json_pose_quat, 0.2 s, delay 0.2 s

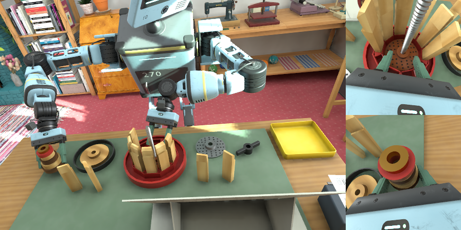R 600 -381 57, 73 22 -65, 29 -96 0, 71. L 545 13 78, 73 -25 -64, -32 -95 0, 56. Base. Camera 1116 170 644, -79 -11 -60, -6 99 -12
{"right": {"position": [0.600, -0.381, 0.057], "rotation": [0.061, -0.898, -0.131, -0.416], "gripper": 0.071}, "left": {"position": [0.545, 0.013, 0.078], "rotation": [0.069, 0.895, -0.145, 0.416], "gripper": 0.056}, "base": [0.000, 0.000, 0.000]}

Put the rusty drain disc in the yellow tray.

{"right": {"position": [0.600, -0.381, 0.058], "gripper": 0.062}, "left": {"position": [0.552, 0.011, 0.072]}}
